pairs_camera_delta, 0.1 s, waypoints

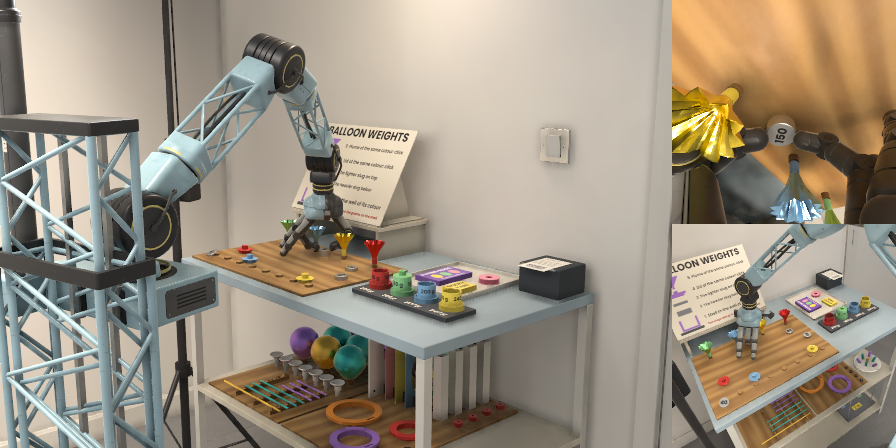R -37 73 2405, 0 93 36, -100 3 -8, 27, tips 0 -30 159, 30 117 163, 0 21 161, -30 116 164. Camera 584, -1 -98 -20

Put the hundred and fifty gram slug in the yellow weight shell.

position x=+0 y=-9 z=-2 rotation rx=-0.5 ry=+0.3 rz=+0.1 grip=-15 thumb thumb_x=+0 thumb_y=+7 thumb_z=-3 index index_x=+0 index_y=-5 index_z=+4 middle middle_x=+0 middle_y=-9 middle_z=-4 ring ring_x=+0 ring_y=-5 ring_z=+4
